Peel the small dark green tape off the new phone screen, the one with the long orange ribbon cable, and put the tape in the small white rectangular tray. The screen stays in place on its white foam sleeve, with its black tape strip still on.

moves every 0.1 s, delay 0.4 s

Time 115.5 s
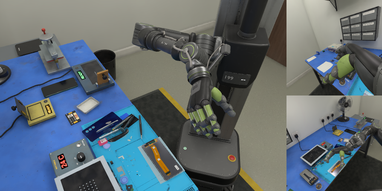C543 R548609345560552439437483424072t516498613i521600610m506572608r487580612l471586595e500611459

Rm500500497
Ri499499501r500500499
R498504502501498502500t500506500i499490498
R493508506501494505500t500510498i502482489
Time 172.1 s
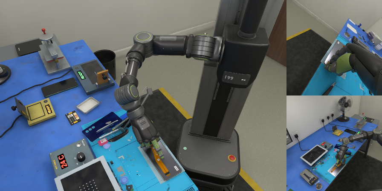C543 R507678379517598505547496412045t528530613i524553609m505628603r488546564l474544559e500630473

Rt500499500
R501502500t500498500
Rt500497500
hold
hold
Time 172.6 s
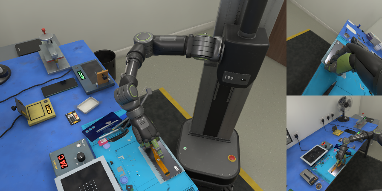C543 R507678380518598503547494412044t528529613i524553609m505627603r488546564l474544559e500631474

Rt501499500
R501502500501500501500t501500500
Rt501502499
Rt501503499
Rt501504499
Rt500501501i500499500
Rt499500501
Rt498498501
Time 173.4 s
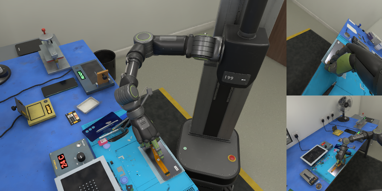C543 R507679380517598504547496412043t529530612i524553609m505627603r488546564l474544559e500630473

R500502500t498497501
R500502501499500499500t498496501i500502500
R499502501t498495501
R499502501t498494501i500501500
hold
Rt499495501i500499500
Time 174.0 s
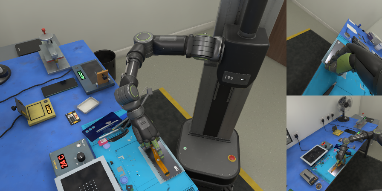C543 R507678380517598504547495412042t528531613i524552609m505627603r488546564l474544559e500630473

Rt500495501
Rt501496500
hold
R500502500501500501500t501496500
R501502499502500502500t501498500i500501500
Rt501500500
Rt500502501
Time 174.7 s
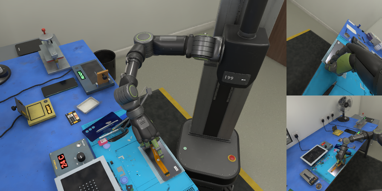C543 R507678380518598503547494412043t528530613i524552609m505627603r488546564l474544559e500631474

Rt499503501
Rt498503501
Rt498504500
Rt497504500
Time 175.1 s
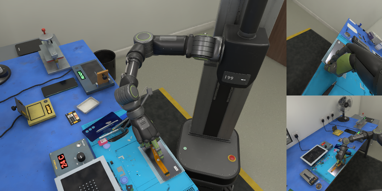C543 R507679380516599505547497412045t529528612i524552609m505627603r488546564l474544559e500630473

R501502499500500500500t497505500
hold
Rt497504499
Rt497504499
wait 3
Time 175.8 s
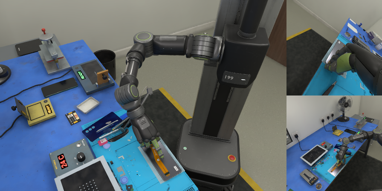C543 R507678380516598506547497412042t527532614i524553609m505627603r488546564l474544559e500630473

Rt499503500
Rt500503500
hold
Rt501503499
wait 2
R500500500
R500498500500500500500
R500491500501500501500
R499486500503500502500
R499485497504500504500
R500489494505500504500
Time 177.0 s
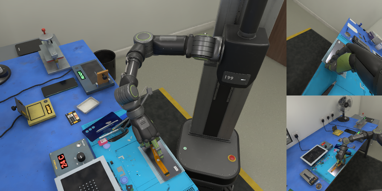C543 R507678380516598506547497412041t528533614i524553609m505627603r488546564l474544559e500630473

R501493495
hold
hold
hold
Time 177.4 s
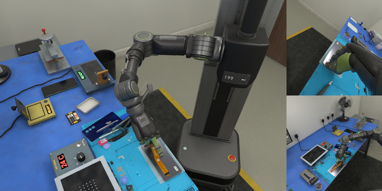C543 R506673380513599510547503412039t528535613i524553609m505627603r488546564l474544559e500629472

hold
Rt492483499i497521502m499459508
Rt491482493i495529493m500429489
Rt492486485i495525487m501432463
Rt496495486i497512487
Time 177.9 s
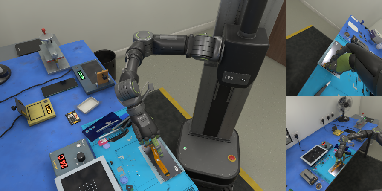C543 R506672379512599512547505412039t528535613i524553609m505627603r488546564l474544559e499627470

Rt498501490i499500493
Rt499504496i499499498
Rt500503499i500497500
Rt500502499i500498500l500500499
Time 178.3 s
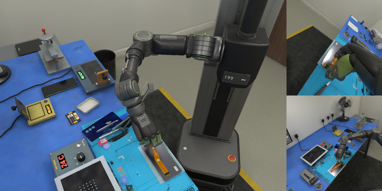C543 R506672379512599512547505412029t520520604i520578601m505554584r488546564l474544559e499627470

Rt501506498i501494499m500499498r500500498l500500498
Rt500500499i500499500m500500499r500500499l501500500
Rt500504499i500495499m500500499r500500499l501500499
Rt500499501i500502501m500500501r500500501l500500501
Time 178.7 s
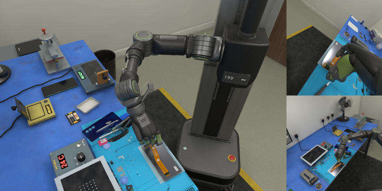C543 R506672379512599512547505412025t518523598i519577597m506550571r488546564l474544558e499627470

Rt500499501
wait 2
Rm499494499
Rm498496502
Rm499504509
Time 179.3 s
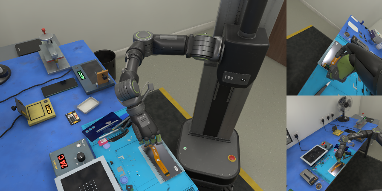C543 R506672379512599512547505412020t519526597i520575598m506550571r488546563l474544558e499627470

Rm500504509
Rm501505509
Rm500506509
Rm500507509
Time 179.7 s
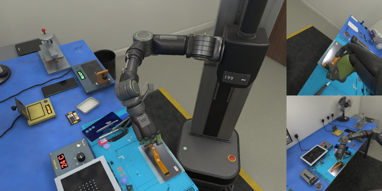C543 R506672379512599512547505412020t519525597i520576598m505546572r488546564l474544558e499627470

Rm500507508
Rm501508508
Rm500509508
Rm500510507
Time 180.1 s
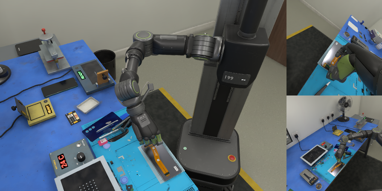C543 R506672379512599512547505412023t519525597i521577598m505552584r488546564l474544558e499627470

Rm500510507
Rm500511506
Rm500512505
Rm500513504
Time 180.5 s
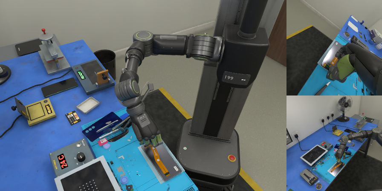C543 R506672379512599512547505412028t519524597i520577598m505561594r488546564l474544558e499627470

Rm500513503
Rm500514502
Rm500514501
Rm500514500
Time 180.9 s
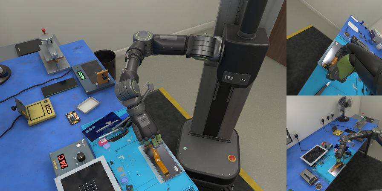C543 R506672379512599512547505412035t519524597i520577598m505575601r488546564l474544558e499627470

Rm500514499
Rm500514498
Rm500514497
Rm500511498
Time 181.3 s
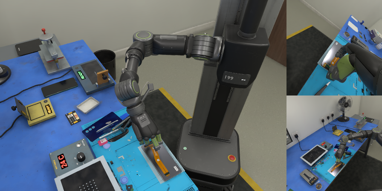C543 R506672379512599512547505412043t519524597i520576598m505592604r488546564l474544558e499627470

Rm500508499
Rm500506500
Rm500505500
Rm500505500
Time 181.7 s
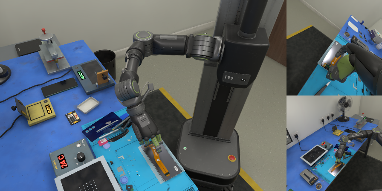C543 R506672379512599512547505412052t519525597i520576598m505609602r488546564l474544558e499627470

Rm500505499
Rm500505499
Rm501505499
Rm501505499
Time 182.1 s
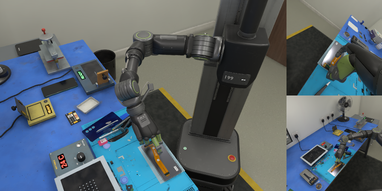C543 R506672379512599512547505412056t519524597i520576598m504617601r488546564l474544558e499627470

Rm500504499
Rm500505498
R500503501m500505498
R500506503m500504498
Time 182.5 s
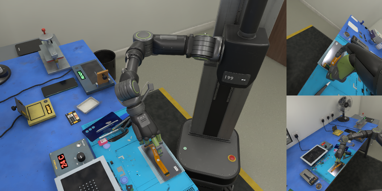C543 R506672379512599512547505412059t519524597i520576598m505624600r488546564l474544558e499627470

R499510505m500504498
R499512506m500504498
R498513507m500504498
R498513508m500504497
R499512507m500504497
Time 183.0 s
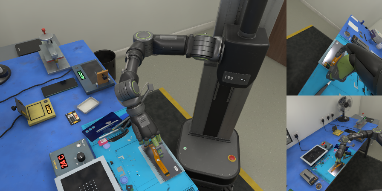C543 R506673380512599512547505412063t519524597i520576598m505631598r488546564l474544558e499627470

R499509505m500504496
R500506503500500500500m500503497
hold
hold
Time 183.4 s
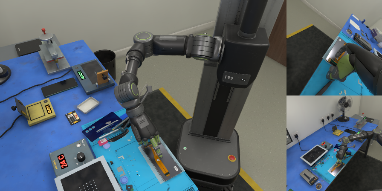C543 R505678383512599512547505412066t519524597i520576598m505636595r488546564l474544558e500630473

hold
hold
hold
hold
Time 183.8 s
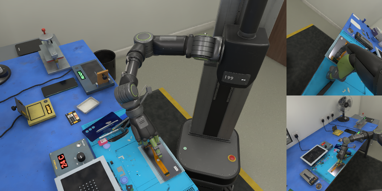C543 R505680384512599512547505412067t519524597i520576598m505640591r488546564l474544558e500631474

hold
R501502500m500500501
R501503500
R501503500m500500501
R501503500m500501498
Rm500501498
Rm500501498
hold
Rm500501498
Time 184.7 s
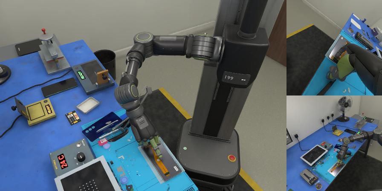C543 R505681384512599512547505412068t519524597i520576598m505640592r488546564l474544558e501631474

hold
Rm500501498
hold
R501501500499500500500m500502498
Rm500502498
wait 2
Rm500501498
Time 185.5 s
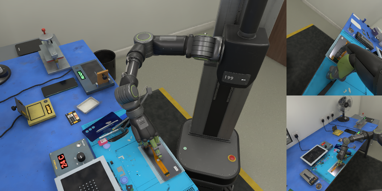C543 R505681384512599512547505412066t519525597i520576598m505638594r488546564l474544558e501631474

R501502499
hold
Rm500501498
hold
Rm500502498
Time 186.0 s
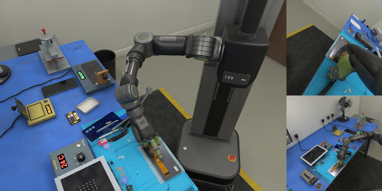C543 R505681384512599511547504412067t519524597i520576598m505640592r488546564l474544558e501631474

hold
Rt501507499
Rt500504501
Rt500502502m500501498
Rt500503502
Rt501507499
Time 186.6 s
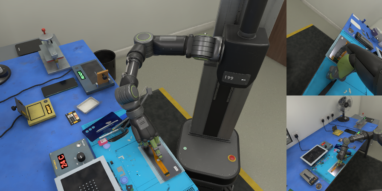C543 R505681383512599511547504412067t519525597i520576598m505639593r488546564l474544558e501631474

Rt501507499m500501498
Rt501506499m500501498
Rt501505500
Rt501505500
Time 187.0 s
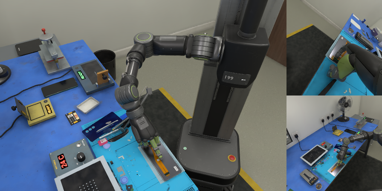C543 R505681384512599511547504412063t519529599i520576598m505639593r488546564l474544558e501631474

Rt501504501m500502498
Rt500502502
Rt500502502
Rt500502502
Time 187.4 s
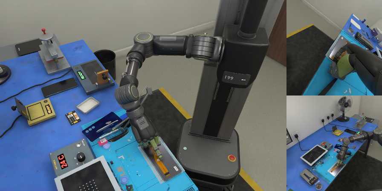C543 R505681384512599511547504412054t520537598i520576598m505638594r488546564l474544558e501631474

Rt500502502m500501498
Rt500502502
Rt500502502
Rm500501498
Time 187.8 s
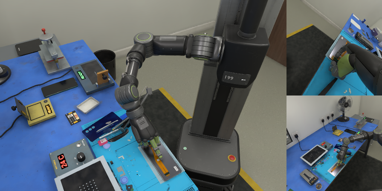C543 R505681384512599511547504412051t521540600i520576598m505640592r488546564l474544558e501631474

Rt500502502m500501498
hold
Rt500502502m500502498
R501502500t500501500m500501499
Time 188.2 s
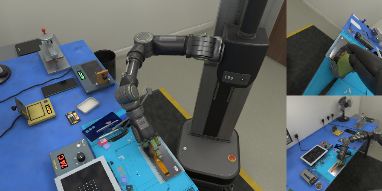C543 R505681384512599511547504412049t521543603i520576598m505639593r488546564l474544558e501631474

R500499501
R500494501
R501487498497501498500t500499500
R503485496494502496500
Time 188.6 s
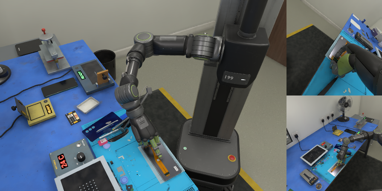C543 R505681384512599511547504412047t521544604i520576598m505638594r488546564l474544558e501631474

R503490496494501497500
hold
hold
hold
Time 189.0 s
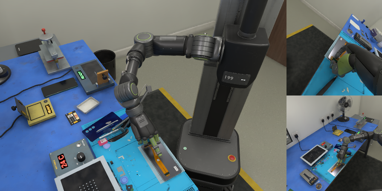C543 R505678384513599510547502412046t521545604i520576598m505639593r488546564l474544558e501632475

hold
Rt498492494i501490499m499464519
Rt498490494m500427510
Rm501418478
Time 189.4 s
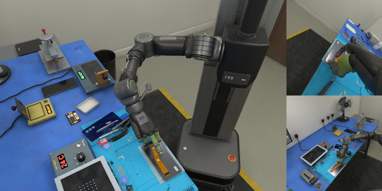C543 R506675382516599504546496411047t521544604i520576598m505639593r488546564l474544558e501633476

Rm502446459
Rt499498499
Rm501497487
hold
Rm500500499
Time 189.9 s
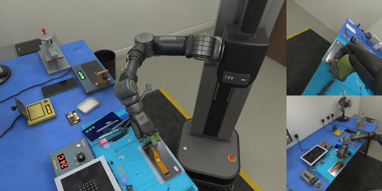C543 R506675383516599504546496411016t519536599i521567597m505569604r488546564l474544558e501633476

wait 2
Rt500501499i500499500
Rt501504498i501496499m500500498r500500499l500500499
Rt500501500i500499500m500500499r499500500l501500500
Rt501504498i501497498m500500499r500500499l500500499
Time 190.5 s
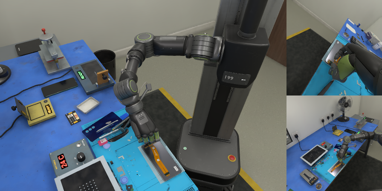C543 R506675383516599504546496411008t518534598i521566597m506550571r488546564l474544558e501633476

Rt500500501i500501500m500500501r500500501l500500501
hold
Ri499502501
Rm499494499
Rm498496502
Rm499504509l500500499
Rm500504509
Rm500505509
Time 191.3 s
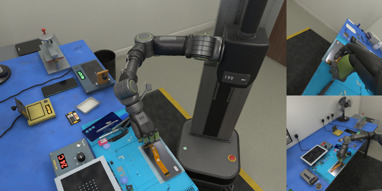C543 R506675383516599504546496411004t519537597i521565596m506550571r488546564l474544559e501633476

Rm500506509
Rm500506509
Rm500507509
Rm500508508
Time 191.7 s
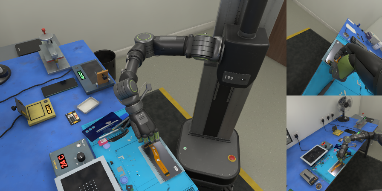C543 R506675383516599504546496411005t519536597i521566597m505549577r488546564l474544558e501633476

Rm500509508
Rm500510507
Rm500510507
Rm500511506
